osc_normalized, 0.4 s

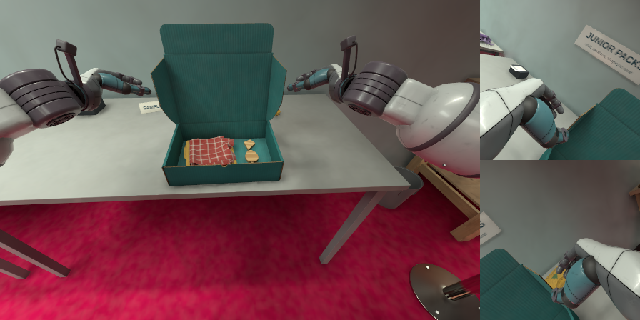R 828 -242 273, 66 63 -41, 70 -71 2, 34, tips 21 31 153, 30 86 155, 5 86 155. L 840 245 273, 61 -68 -40, -75 -66 -3, 34, tips 21 -31 153, 30 -85 154, 6 -85 154. Base. Head -5 42. Camera 247 -7 491, 74 -7 -67, -9 -100 0

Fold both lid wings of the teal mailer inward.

[0.091, -0.173, -0.004, -0.004, 0.000, 0.327, 0.35, 0.002, -0.011, 0.000, 0.000, 0.010, 0.000, 0.000, 0.012, 0.000, 0.112, 0.167, -0.010, 0.022, 0.001, -0.330, 0.35, 0.005, 0.010, 0.000, 0.000, -0.010, 0.001, 0.000, -0.015, 0.000, 0.000, 0.000, 0.000, 0.000, 0.000]
